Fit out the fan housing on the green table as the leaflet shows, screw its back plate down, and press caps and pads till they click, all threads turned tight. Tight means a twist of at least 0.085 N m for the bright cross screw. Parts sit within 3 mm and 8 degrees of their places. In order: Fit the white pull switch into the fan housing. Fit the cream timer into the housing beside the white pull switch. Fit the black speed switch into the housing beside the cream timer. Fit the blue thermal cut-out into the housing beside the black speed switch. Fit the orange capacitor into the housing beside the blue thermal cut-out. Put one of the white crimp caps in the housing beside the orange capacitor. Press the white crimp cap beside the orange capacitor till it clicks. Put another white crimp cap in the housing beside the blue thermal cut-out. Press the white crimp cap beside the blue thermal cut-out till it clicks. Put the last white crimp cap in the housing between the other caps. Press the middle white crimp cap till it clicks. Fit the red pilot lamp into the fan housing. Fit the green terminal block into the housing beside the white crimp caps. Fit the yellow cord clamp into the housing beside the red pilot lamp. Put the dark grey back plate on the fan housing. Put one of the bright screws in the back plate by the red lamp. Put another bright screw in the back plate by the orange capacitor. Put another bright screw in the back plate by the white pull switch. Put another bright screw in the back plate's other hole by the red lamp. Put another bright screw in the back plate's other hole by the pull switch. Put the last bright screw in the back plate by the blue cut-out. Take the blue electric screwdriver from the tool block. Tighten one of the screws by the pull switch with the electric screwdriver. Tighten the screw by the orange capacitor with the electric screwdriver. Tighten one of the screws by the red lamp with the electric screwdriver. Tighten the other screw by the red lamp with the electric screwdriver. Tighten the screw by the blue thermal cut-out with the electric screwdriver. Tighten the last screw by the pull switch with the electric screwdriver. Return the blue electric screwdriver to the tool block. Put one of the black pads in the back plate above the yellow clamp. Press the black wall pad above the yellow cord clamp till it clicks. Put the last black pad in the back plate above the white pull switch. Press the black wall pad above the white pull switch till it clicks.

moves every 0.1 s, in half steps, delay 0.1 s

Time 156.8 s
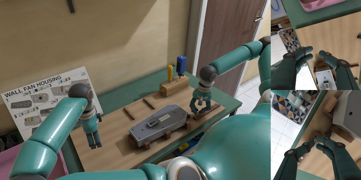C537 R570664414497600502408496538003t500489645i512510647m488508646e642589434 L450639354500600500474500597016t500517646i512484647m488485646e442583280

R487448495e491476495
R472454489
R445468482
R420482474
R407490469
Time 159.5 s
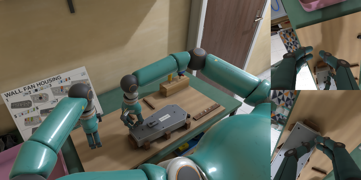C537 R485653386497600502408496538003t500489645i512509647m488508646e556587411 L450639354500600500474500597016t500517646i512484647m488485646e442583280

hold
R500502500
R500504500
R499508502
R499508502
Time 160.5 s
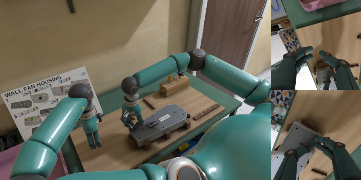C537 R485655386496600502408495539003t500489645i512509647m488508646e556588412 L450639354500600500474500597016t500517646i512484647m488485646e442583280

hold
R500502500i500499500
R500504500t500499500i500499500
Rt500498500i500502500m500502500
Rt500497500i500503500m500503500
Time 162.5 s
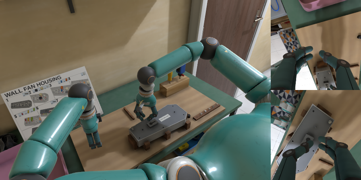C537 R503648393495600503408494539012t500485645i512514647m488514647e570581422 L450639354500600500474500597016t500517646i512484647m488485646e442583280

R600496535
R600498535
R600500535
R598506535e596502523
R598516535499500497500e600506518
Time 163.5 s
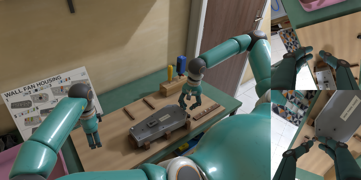C537 R558654412496600502408496539012t500485645i512514647m488514647e626583436 L450639354500600500474500597016t500517646i512484647m488485646e442583280

R592528533499500497500
R570534524
R545540517
R522542508e517512496
R506538502e499508504
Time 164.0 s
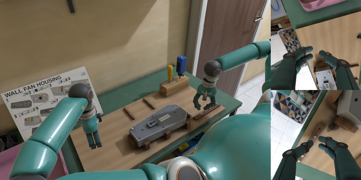C537 R576662418497600501408497539012t500485645i512514647m488514647e650589430 L450639354500600500474500597016t500517646i512484647m488485646e442583280

R500524500e494502504
Re499500502
hold
hold
hold
R499508502
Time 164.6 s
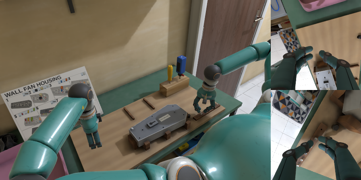C537 R577667418497600501408497539012t500485645i512514647m488514647e650590431 L450639354500600500474500597016t500517646i512484647m488485646e442583280

R499514502
R499518502
R500516500
R500510500
hold
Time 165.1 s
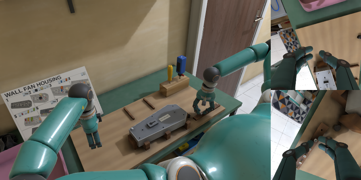C537 R577671419497600501408497539012t500485645i512514647m488514647e649591432 L450639354500600500474500597016t500517646i512484647m488485646e442583280

Rt500499501
hold
Rt500502501i500495500m500495500
Rt500504501
Ri500494500m500494500
Rt500505500i500494500m500494500
Rt500506500i500494500m500494500
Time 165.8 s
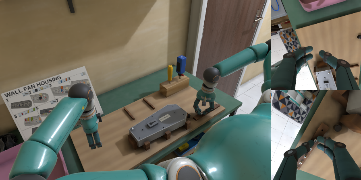C537 R577671419498600501408497539006t500487646i512510647m488510647e649591432 L450639354500600500474500597016t500517646i512484647m488485646e442583280

Rt500506499i500499499
Rt500502499i500498499m500499499
Ri500498498m500501499
hold
hold
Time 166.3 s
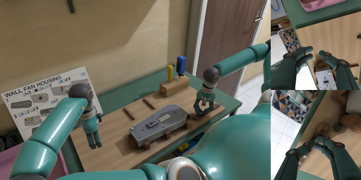C537 R577671419497600501408497539000t500490646i512510648m488505647e649591432 L450639354500600500474500597016t500517646i512484647m488485646e442583280

hold
R500498500
R500492500
R500486500
R500480500
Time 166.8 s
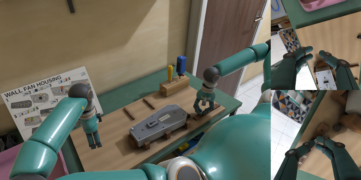C537 R577670419497600501408497539001t500489646i512509647m488506646e649591432 L450639354500600500474500597016t500517646i512484647m488485646e442583280

R500470500
R497460501
R482458497
R462456492
R437460487
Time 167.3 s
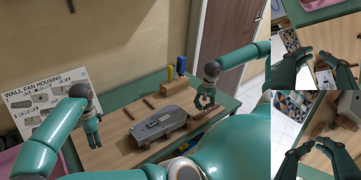C537 R575661418497600501408497539001t500489646i512509647m488506646e649588431 L450639354500600500474500597016t500517646i512484647m488485646e442583280

R416464484e408472523
R409466481
R406466482
R404474481
R404480481
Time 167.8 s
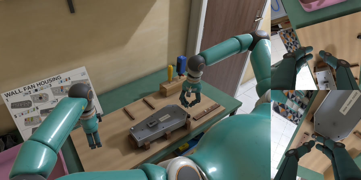C537 R553651414497600501408497539001t500489646i512509647m488506646e625582436 L450639354499600500474500597016t500517646i512484647m488485646e442583280

R403488481
R401496480e400494488
R403504481e402498482
R404506481e407506480
R411508482e417508477
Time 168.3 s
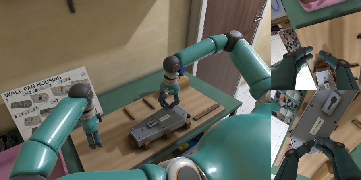C537 R527648409498600501408498539001t500489646i512509647m488506646e597581434 L450639354499600500474500597016t500517646i512484647m488485646e442583280

R425510485
R450516490
R478520496
R494516500
hold
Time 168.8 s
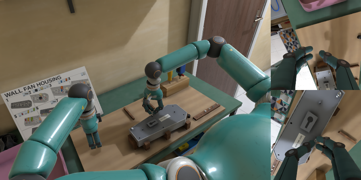C537 R510652405498600501408497539001t500489646i512509647m488506646e581584429 L450639354500600500474500597016t500517646i512484647m488485646e442583280

hold
hold
hold
R500502500501498496500
R497504501502498494500
R497506501501500496500
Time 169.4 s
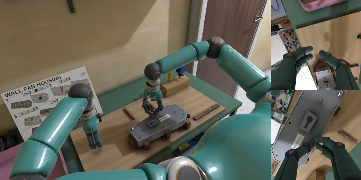C537 R510653405498600502408498539001t500489646i512509647m488506646e580584429 L450639354500600500474500597016t500517646i512484647m488485646e442583280

R499506502
R502506501
R502506501
R500506500
R500504500
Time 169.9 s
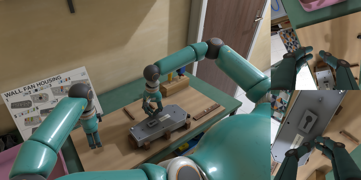C537 R510655406500600502408499539001t500489646i512509647m488506646e579585429 L450639354500600500474500597016t500517646i512484647m488485646e442583280

R500502500
hold
hold
R500502500t500501500i500499500
Rt500501500i500499500
R500502500t500498500i500502500m500502500
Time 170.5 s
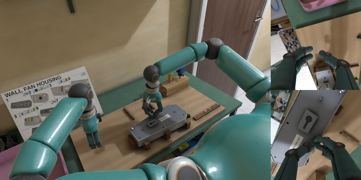C537 R509655406500600502408499539002t500489646i512509647m488506646e579585429 L450639354500600500474500597016t500517646i512484647m488485646e442583280

Rt500497500i500503500m500503500
Rt500495500i500504500m500505500
R500498500i500504500m500506500
R500486500
R499474502m500504500
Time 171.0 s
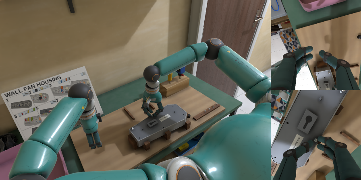C537 R510655406500600502408499539011t500484646i512514647m488511646e579586429 L450639354500600500474500597016t500517646i512484647m488485646e442583280

R500480500
R500492500
hold
hold
R506490500
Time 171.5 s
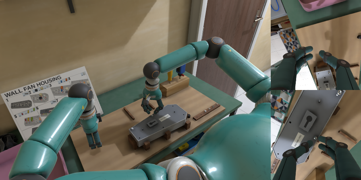C537 R509651406500600502408499539013t500484646i512515647m488514646e579584429 L450639354500600500474500597016t500517646i512484647m488485646e442583280

R518482503
R547486511
R575494517e572488525
R590500521e586490526
R596502523e596492523
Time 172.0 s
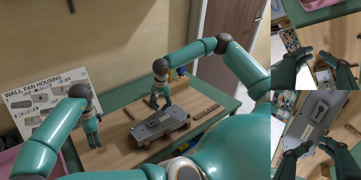C537 R522649408499600502408499539013t500484646i512515647m488514646e589582432 L450639354500600500474500597016t500517646i512484647m488485646e442583280

R598504524498500499500e600496518
R599506522
R597514521
R592520522500500500500
R592528522499500502500
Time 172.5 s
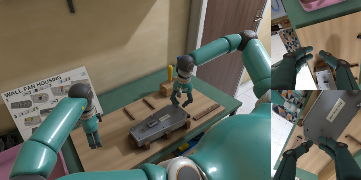C537 R548651415499600502408498539013t500484646i512515647m488514646e616582436 L450639354500600500474500597016t500517646i512484647m488485646e442583280

R592534522
R590536521e597516481
R588538520500500500500e598514473
R585536519
R578534519500500500500
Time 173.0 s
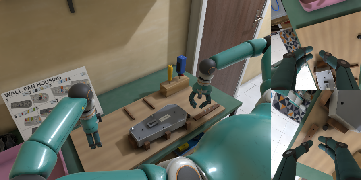C537 R573661420497600502408497539013t500484646i512515647m488514646e644587432 L450639354500600500474500597016t500517646i512484647m488485646e442583280

R555530514
R529526507
R510516502
R502504501
hold
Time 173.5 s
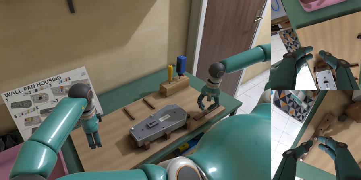C537 R584667423497600501408497539013t500484646i512515647m488514646e657590427 L450639354500600500474500597016t500517646i512484647m488485646e442583280

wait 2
R499508502500502500500
R501516503
R502518501
R500516500
R500510500
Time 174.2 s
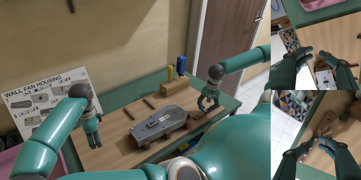C537 R584670423497600501408497539013t500484646i512515647m488514646e657591427 L450639354500600500474500597016t500517646i512484647m488485646e442583280

hold
hold
Rt500505500i500494500m500496501
hold
Rt500505500i500493499m500496500
Rt500506500i500493499m500494500
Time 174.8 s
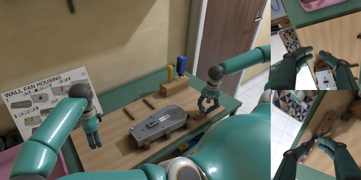C537 R584671423498600501408497539008t500487646i512511647m488512647e657592427 L450639354500600500474500597016t500517646i512484647m488485646e442583280

Rt500505500i500498499m500494500
Rt500501500
Rt500502499i500497499m500500499
hold
hold
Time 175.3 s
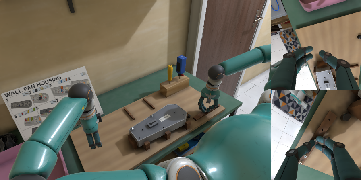C537 R584671423498600501408497539001t500489646i512510647m488506647e657592427 L450639354500600500474500597016t500517646i512484647m488485646e442583280

hold
R500498500
R499494502
R500486500
R498480499
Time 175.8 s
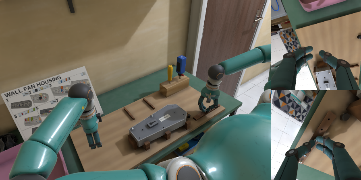C537 R584670423497600501408497539002t500489646i512509648m488508646e657591427 L450639354500600500474500597016t500517646i512484647m488485646e442583280

R487476500
R474470501
R447464499
R422460498e423478533
R409460498e411474533
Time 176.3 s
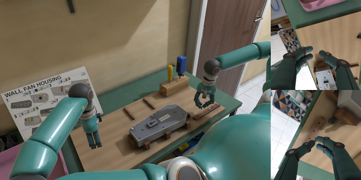C537 R575661423497600501408497539002t500490646i512509648m488508646e652589430 L450639354499600500474500597016t500517646i512484647m488485646e442583280

R404460498
R402466500
R400472499
R406476499
R419482500e422492503
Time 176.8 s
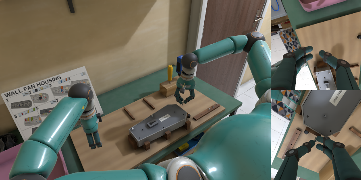C537 R549652423498600501408497539002t500490646i512509648m488508646e625584437 L450639354499600500474500597016t500517646i512484647m488485646e442583280

R449500500e451492499
R477516500e478500500
R494512500e493506502
hold
R500500500
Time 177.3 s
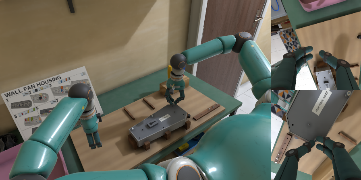C537 R539653423497600501408497539002t500490646i512509648m488508646e612584437 L450639354500600500474500597016t500517646i512484647m488485646e442583280

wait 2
R499502502500498500500
R497504501
R497504501499498497500
R499504502
R500504500500500500500
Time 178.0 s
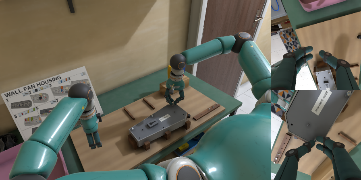C537 R538653423498600501408498538002t500490646i512509648m488508646e612584437 L450639354500600500474500597016t500517646i512484647m488485646e442583280

R500506500
R501506503
R501506503
R500506500
R500506500
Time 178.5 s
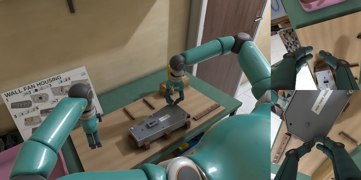C537 R539655423498600501408498538002t500490646i512509648m488508646e612585438 L450639354500600500474500597016t500517646i512484647m488485646e442583280

hold
hold
hold
R500500500t500501500i500498499
R500502500t500501500i500499500
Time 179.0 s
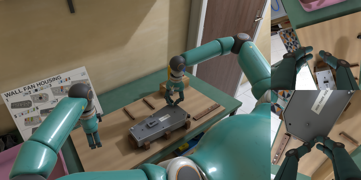C537 R539655423498600501408498538002t500490646i512509648m488508646e612585438 L450639354500600500474500597016t500517646i512484647m488485646e442583280

Rt500498500i500502500m500502500
Rt500497500i500503500m500503500
Rt500496500i500504500m500505500
R500498500t500496499i500505499
R500486500m500504500
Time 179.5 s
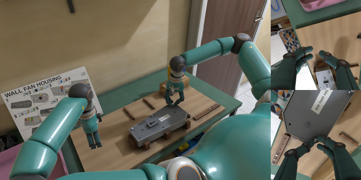C537 R539656423498600501408498538007t500487646i512512648m488510646e612586438 L450639354500600500474500597016t500517646i512484647m488485646e442583280

R500474500i500502499
R500480500
Rm500501501
hold
hold
